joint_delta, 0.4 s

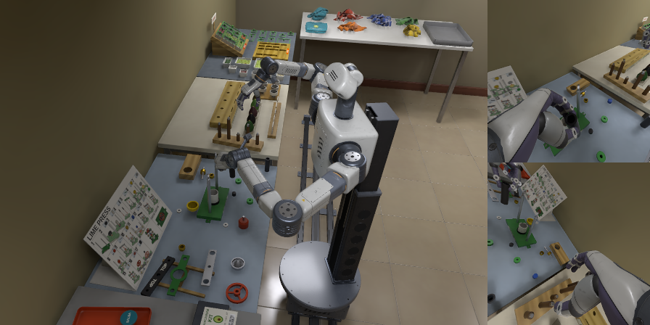R joints 95 106 -73 128 97 -71 8, 377 -415 1102, 0 0 -100, 97 26 0, 69, tips 15 5 124, 23 88 125, 7 89 125, -10 40 66, -21 39 59. L joints 81 38 -79 109 85 -49 46, 500 -25 1036, -29 -44 -85, -82 57 -1, 17, tips 15 -27 124, 25 -59 125, 7 -60 126, -10 -43 56, -22 -41 51. Torso joints 696. Base. Camera 594 1298 2088, -9 -78 -62, -99 10 2

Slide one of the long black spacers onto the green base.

R501499502499501498501501t500500500m500500500r500500500l500500500 L575465512370543441491485t502476492i497512496m499514494r500500500l501501501 T499
